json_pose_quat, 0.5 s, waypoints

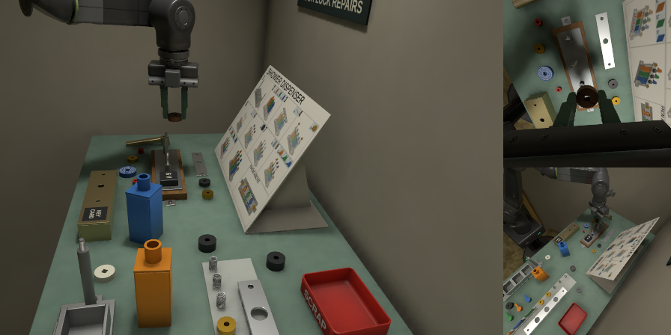R 614 303 176, 0 2 -100, 99 -16 0, 32. Camera 551 -613 498, 25 86 -45, 97 -24 8
{"arm": {"position": [0.614, 0.303, 0.176], "rotation": [0.007, -0.762, -0.647, -0.009], "gripper": 0.032}}

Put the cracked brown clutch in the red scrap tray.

{"arm": {"position": [0.694, 0.129, 0.154], "rotation": [0.022, -0.916, -0.397, -0.051], "gripper": 0.000}}
